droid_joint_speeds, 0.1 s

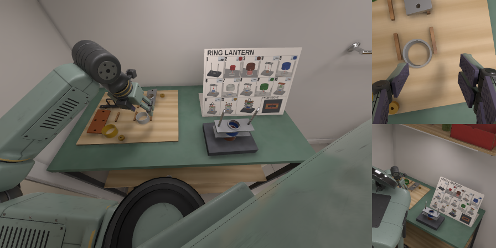R joints -65 92 60 129 80 94 -32, 626 -37 119, 29 -20 -93, -57 -82 0, 68. Torso joints 618. Base. Head -27 52. Camera 223 -34 480, 55 -28 -79, -45 -89 0

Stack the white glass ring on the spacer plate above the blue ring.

[-0.05, -0.03, 0.14, -0.06, 0.24, -0.07, -0.11, 0.44, 0.000, 0.000, 0.000, 0.00, 0.00, 0.00]
